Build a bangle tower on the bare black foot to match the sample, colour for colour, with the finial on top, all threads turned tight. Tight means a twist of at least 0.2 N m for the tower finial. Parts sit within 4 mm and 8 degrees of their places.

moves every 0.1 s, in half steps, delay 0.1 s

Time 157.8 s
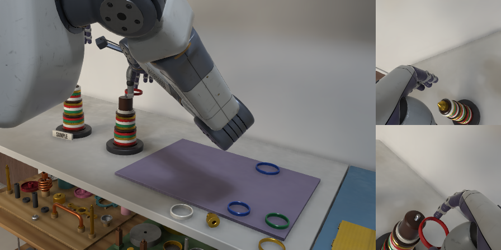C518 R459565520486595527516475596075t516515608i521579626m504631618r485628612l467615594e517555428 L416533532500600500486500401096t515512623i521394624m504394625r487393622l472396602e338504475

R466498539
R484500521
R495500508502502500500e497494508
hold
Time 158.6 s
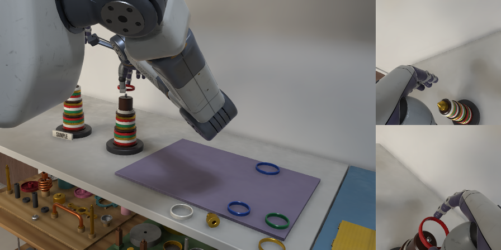C518 R455566526487595527516475595075t516515608i521579626m504631618r485628612l467615594e513554433 L416533532500600500486500401096t515512623i521394624m504394625r487393622l472396602e338504475

R498536498490500495500
R498538500
R500540500
R500548500
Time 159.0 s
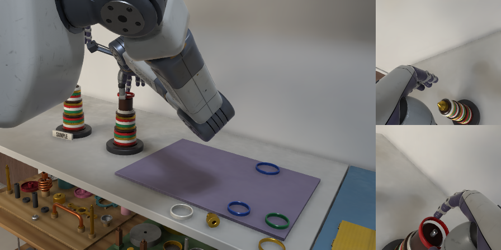C518 R455572526489597523516479596075t516515608i521579626m504631618r485628612l467615594e511554433 L416533532500600500486500401096t515512623i521394624m504394625r487393622l472396602e338504475

R500550500
R500542500
R500526500
hold
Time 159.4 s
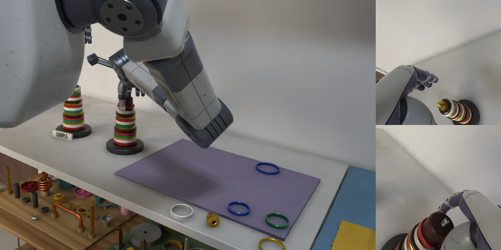C518 R455580526489597523516479596075t516515608i521579626m504631618r485628612l467615594e511557430 L416533532500600500486500401096t515512623i521394624m504394625r487393622l472396602e338504475

R500504500
hold
hold
Rt500501500i500510500
Rt500501500
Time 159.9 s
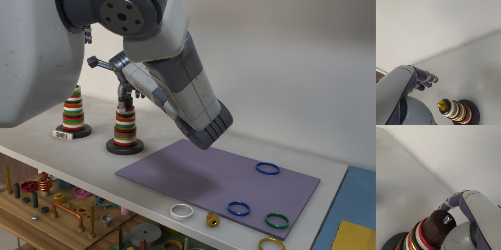C518 R455581526489597523516479596075t516515608i521579626m504631618r485628612l467615594e511558429 L416533532500600500486500401096t515512623i521394624m504394625r487393622l472396602e338504475

Rt500499500i499510500
Rt500499500i500505500
Ri500500499
R500500500498500500500i500497500
hold
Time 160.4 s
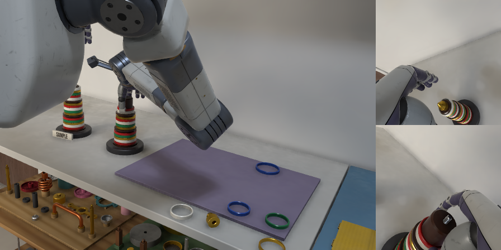C518 R455581526489597523516479596080t516514608i521589625m504631618r485628612l467615594e510558429 L416533532500600500486500401096t515512623i521394624m504394625r487393622l472396602e338504475

hold
hold
R524496496
R551490492
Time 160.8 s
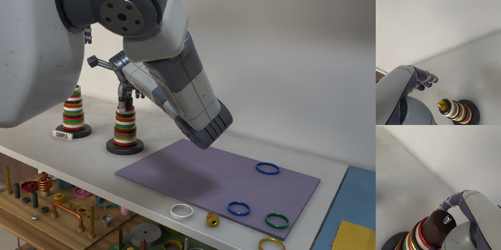C518 R455581526489597522516479597079t516514608i521587626m504631618r485628612l467615594e510558430 L416533532500600500486500401096t515512623i521394624m504394625r487393622l472396602e338504475

R582482479500498500500e569482468
R597474464502494500500
R600474440500490502500
R591476422500488504500
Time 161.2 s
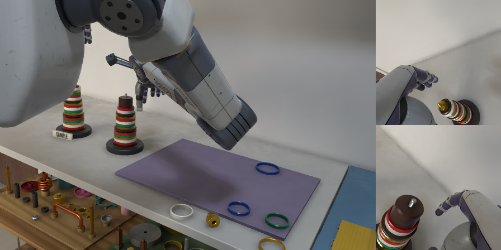C518 R473577519488597523513479597079t516514608i521587626m504631618r485628612l467615594e527554420 L416533533500600500486500401096t515512623i521394624m504394625r487393622l472396602e338504475

R586476411500486504500
R582478411500486502500
R584486411500486502500e593432398
R584496409498486502500
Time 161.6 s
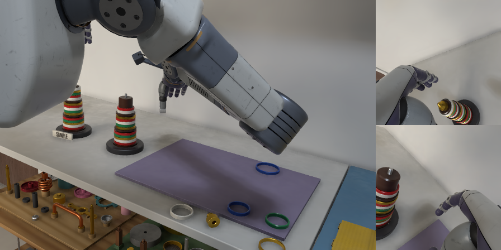C518 R489573502485596522504479598079t516514608i521587626m504631618r485628612l467615594e545545401 L416533532500600500486500401096t515512623i521394624m504394625r487393622l472396602e338504475

R584508409498486504500
R582522411500486504500
R582534413500486504500
R580542415500486504500
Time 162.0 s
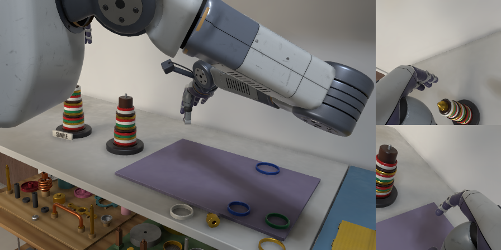C518 R503576486481596520496479598079t516514608i521587626m504631618r485628612l467615594e556531385 L416533532500600500486500401096t515512623i521394624m504394625r487393622l472396602e338504475

R580544417500486504500
R575544418500488502500
R558532437498490502500
R538522457498492502500
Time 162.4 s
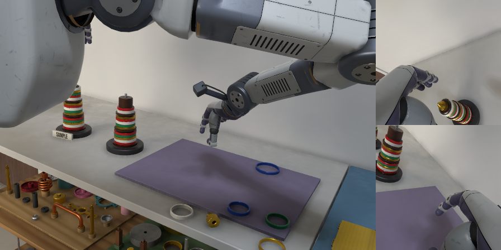C518 R519584469478596518487479597079t516514608i521587626m504631618r485628612l467615594e563503371 L416533532500600500486500401096t515512623i521394624m504394625r487393622l472396602e338504475

R527516472
R525516472500496502500
R525514472
R527514472500496500500e501460512 Le502500500
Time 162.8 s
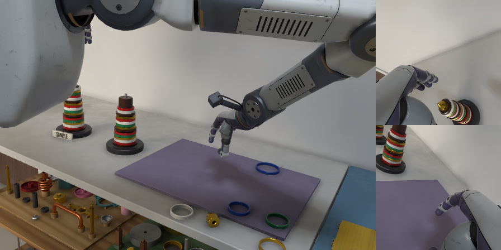C518 R525587463476596517485479597079t516514608i521587626m504631618r485628612l467615594e563497371 L416533532500600500486500401096t515512623i521394624m504394625r487393622l472396602e338504475

R538520461500494500500e499444530
R558534439500490502500e498432544
R571542422500486502500e496444542
R576544414500486504500
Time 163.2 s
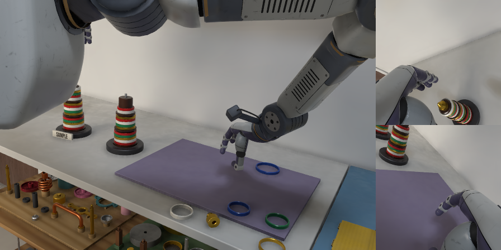C518 R533592455475595517480478596079t516514608i521587626m504631618r485628612l467615594e563489375 L416533532500600500486500401096t515512623i521394624m504394625r487393622l472396602e338504475

R578544412500486504500
R580544413498486504500
R575544418498486502500
R569542424500488502500
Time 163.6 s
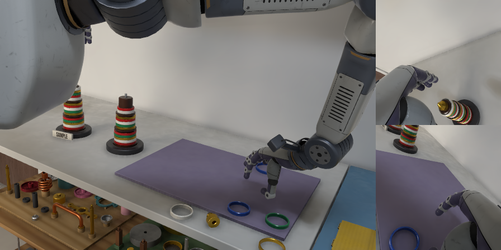C518 R550601436471595513470478593079t516514608i521587626m504631618r485628612l467615594e563488378 L416533532500600500486500401096t515512623i521394624m504394625r487393622l472396602e338504475

R558534437500490502500
R542524454
R524512474498496500500
hold
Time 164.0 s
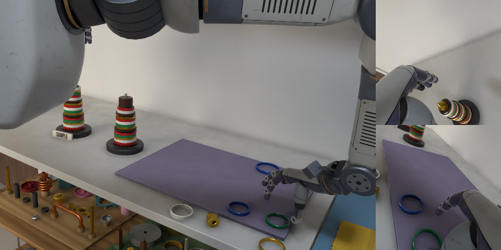C518 R558606426470594512466477591079t516514608i521587626m504631618r485628612l467615594e563493375 L416533532500600500486500401096t515512623i521394624m504394625r487393622l472396602e338504475

hold
R500500502
hold
R500504500
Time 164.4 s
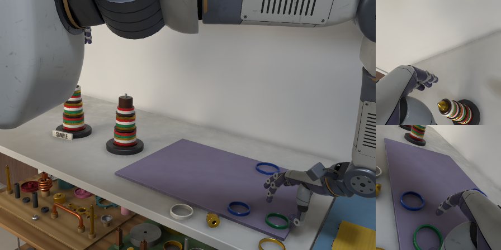C518 R559606426470595511466478591079t516514608i521587626m504631618r485628612l467615594e563494375 L416533532500600500486500401096t515512623i521394624m504394625r487393622l472396602e338504475

R498520500
R498534500
R500538500
R502532500
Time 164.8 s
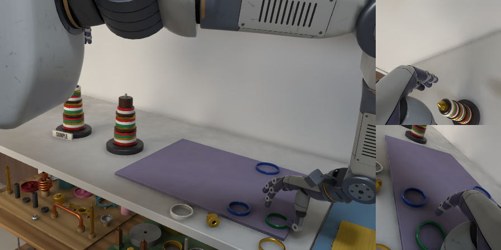C518 R559612426470595511466478591079t516514608i521587626m504631618r485628612l467615594e563501370 L416533532500600500486500401096t515512623i521394624m504394625r487393622l472396602e338504475

R500518502e495532469
R500508500e495516484
Re499504494
hold
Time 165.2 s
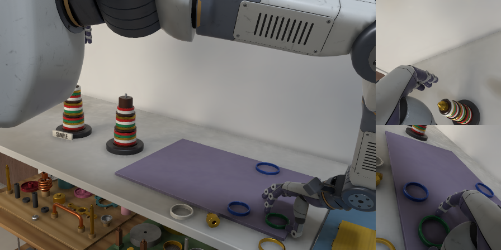C518 R559614426470595511466478591079t516515608i521587626m504631618r485628612l467615594e562505366 L416533532500600500486500401096t515512623i521394624m504394625r487393622l472396602e338504475

Ri500499500
Ri501490500
hold
Ri500490499
Ri500490499
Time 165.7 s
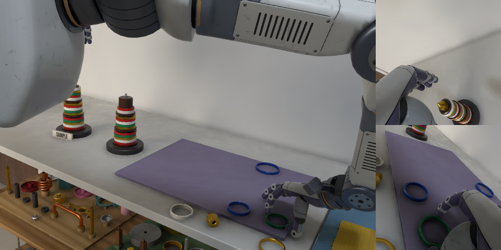C518 R559614426470595511466478591077t516515608i522582626m504631618r485628612l467615594e562505366 L416533532500600500486500401096t515512623i521394624m504394625r487393622l472396602e338504475

Ri499490499
R500502500500500500500i499491499
hold
Rt500501500
hold
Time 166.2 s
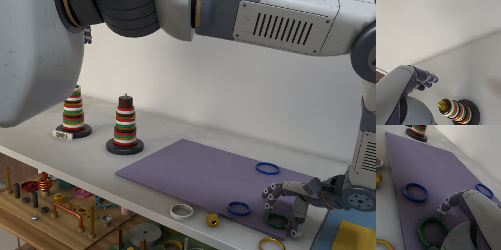C518 R559614426469594512466478591075t516514608i521578625m504631618r485628612l467615594e562505366 L416533532500600500486500401096t515512623i521394624m504394625r487393622l472396602e338504475

R502504498
hold
hold
R496482500
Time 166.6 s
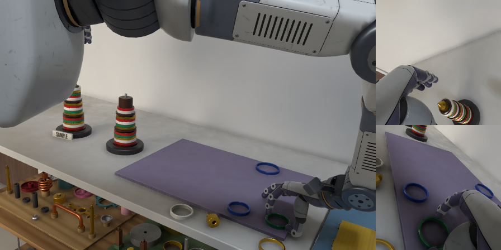C518 R559614426469595512466478591075t515514609i521578625m504631618r485628612l467615594e562505366 L416533532500600500486500401096t515512623i521394624m504394625r487393622l472396602e338504475

R486464503500498500500
R453450512500496500500
R418452517500494500500
R396450519500492500500
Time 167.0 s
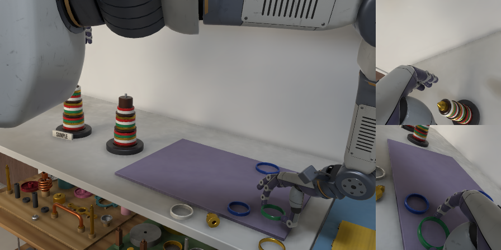C518 R553607427469595511464478591075t515514609i521577625m504631618r485628612l467615594e564495375 L416533532500600500486500401096t515512623i521394624m504394625r487393622l472396602e338504475

R390452518500490500500i499492499
R390454518500490500500
R390454520500490500500
R392454521500490502500
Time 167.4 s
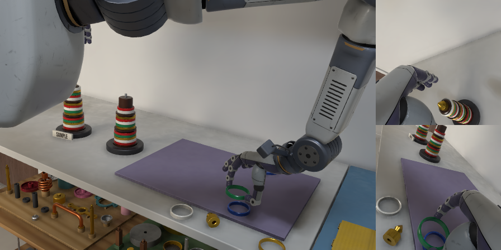C518 R532598431469595509459478588075t515514609i521577625m504631618r485628612l467615594e562483382 L416533532500600500486500401096t515512623i521394624m504394625r487393622l472396602e338504475

R390452520500490502500
R390452522500490502500e496488498
R390452522500490500500
R390454520500490500500
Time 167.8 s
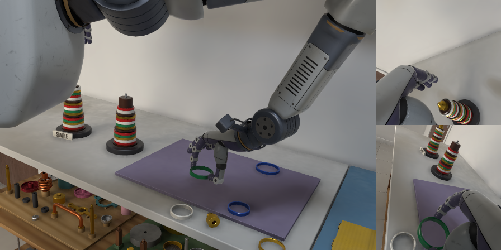C518 R510589435469595507453478586075t515514609i520577625m504631618r485628612l467615594e561478381 L416533532500600500486500401096t515512623i521394624m504394625r487393622l472396602e338504475

R394454521500492500500
R408460518500492502500
R422466515500494502500
R433472514502494500500
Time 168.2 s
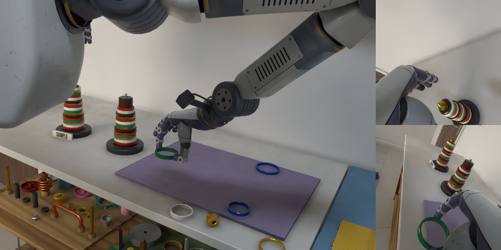C518 R491580439468595504448479583075t515514609i520577625m504631618r485628612l467615594e563485375 L416533532500600500486500401096t515512623i521394624m504394625r487393622l472396602e338504475

R425468532502492500500
R419464551502490500500
R427466576500488502500e483658531
R443470595500488500500e471654562
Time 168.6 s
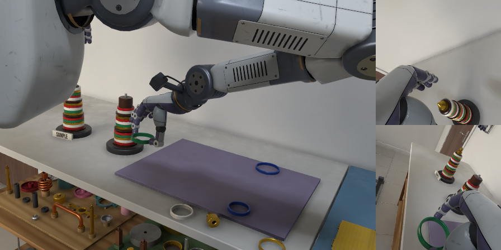C518 R474573448468595503443478579075t515514609i520577625m504631618r485628612l467615594e562513373 L416533532500600500486500401096t515512623i521394624m504394625r487393622l472396602e338504475

R464478609500486500500e462630585
R480484619500486500500
R489488622500488500500
R491488622500488500500
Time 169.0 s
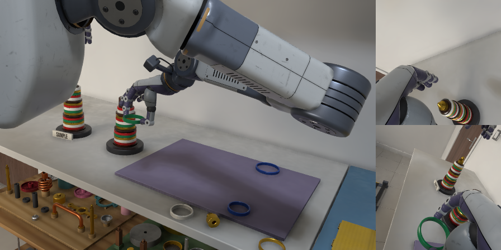C518 R469570470468595499436478573075t515514609i520577625m504631618r485628612l467615594e554535391 L416533532500600500486500401096t515512623i521394624m504394625r487393622l472396602e338504475

R492488620502488500500
R492488620502488500500
R494488620502488500500
R491488622500488500500
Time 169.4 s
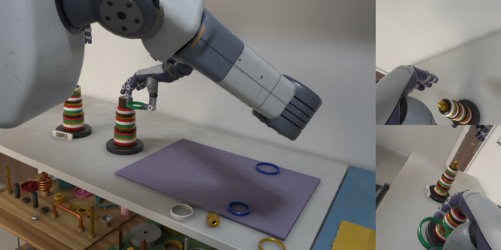C518 R467568491468595497430478568075t515514609i520577625m504631618r485628612l467615594e546541407 L416533532500600500486500401096t515512623i521394624m504394625r487393622l472396602e338504475

R486490619500490500500
R476490616500492498500
R461492605502494498500
R448496588
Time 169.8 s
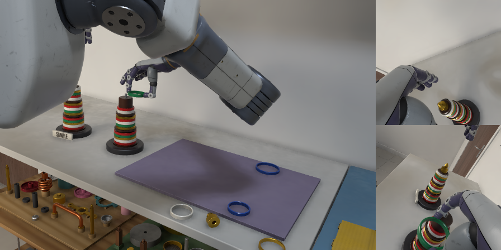C518 R464565514468594494425479563075t515514609i520577625m504631618r485628612l467615594e533542428 L416533532500600500486500401096t515512623i521394624m504394625r487393622l472396602e338504475

R448500566
R460500545
R478500524
R491500509
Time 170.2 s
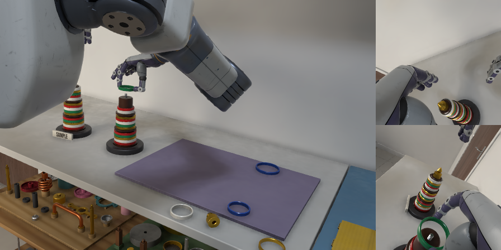C518 R455565526468595494425478562075t515514609i520577625m504631618r485628612l467615594e520539440 L416533533500600500486500401096t515512623i521394624m504394625r487393622l472396602e338504475

hold
hold
hold
R500516500502500496500
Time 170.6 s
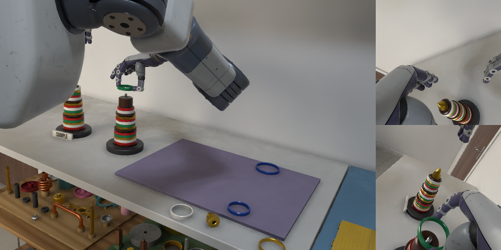C518 R454565526468595495425478562075t515514609i520577625m504631618r485628612l467615594e519539441 L416533532500600500486500401096t515512623i521394624m504394625r487393622l472396602e338504475

R500530502503500492500
R500538502
R500534502502500496500
R500538500
